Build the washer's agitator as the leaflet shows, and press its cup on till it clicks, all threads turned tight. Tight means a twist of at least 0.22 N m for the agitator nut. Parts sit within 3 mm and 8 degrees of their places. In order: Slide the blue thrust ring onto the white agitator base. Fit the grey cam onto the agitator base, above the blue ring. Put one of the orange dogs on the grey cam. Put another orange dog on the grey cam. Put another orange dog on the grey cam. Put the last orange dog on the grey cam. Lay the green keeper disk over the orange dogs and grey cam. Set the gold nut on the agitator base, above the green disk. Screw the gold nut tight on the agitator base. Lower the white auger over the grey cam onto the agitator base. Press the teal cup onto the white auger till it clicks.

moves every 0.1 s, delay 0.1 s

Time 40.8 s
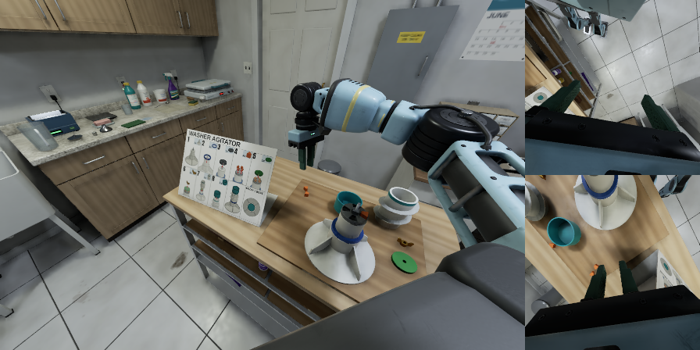C537 R540586371509598481408500460025e585537321 L416537254500600500404500471110e374499191 E483537

R538522508498548500500e526513493
R537521509498548500500e525512492
R537520509498549500500e525511491
R538522510498549500500e526512489
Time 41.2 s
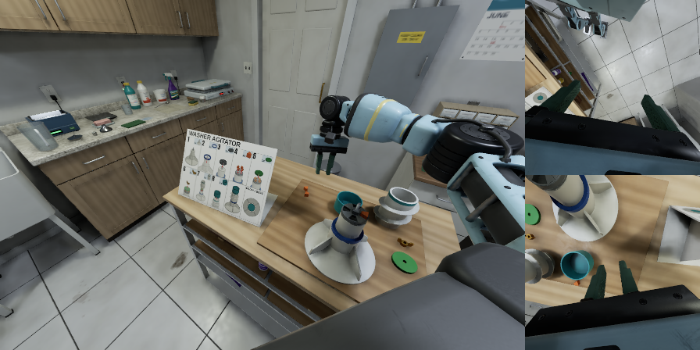C537 R557596374493597477405500532025e596542317 L416537253500600500404500471110e374499191 E483537

R537521511499549501500e526511488
R537521511499548501500e525510486
R538521511499548501500e524509485
R539522512499549501500
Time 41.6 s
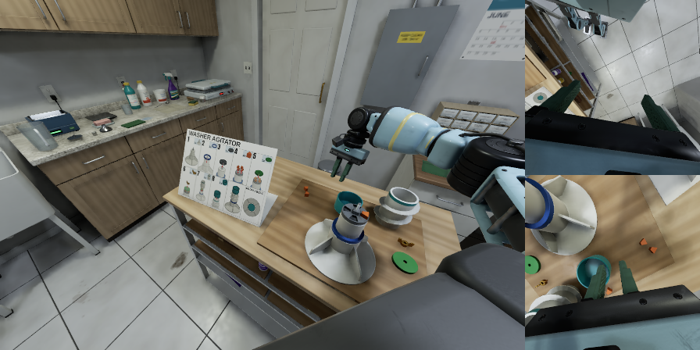C537 R575606379476596489459500591025e607547311 L416537253500600500404500471110e374499191 E483537

R538521512500549501500
R533518512501548502500
R528514510501546502500
R521511507500536501500
